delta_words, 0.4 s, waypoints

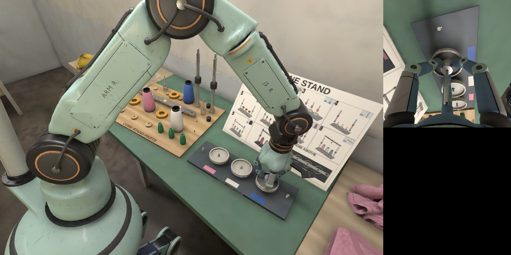R 232 567 394, 1 100 0, -98 1 -18, 23, tips 0 -20 147, 16 10 146, -16 10 147. Base. Camera 1397, -1 66 75, 100 1 0

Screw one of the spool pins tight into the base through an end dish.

R near 1 ccw 42 open 11t500496500i506503500m494503499 B500500500
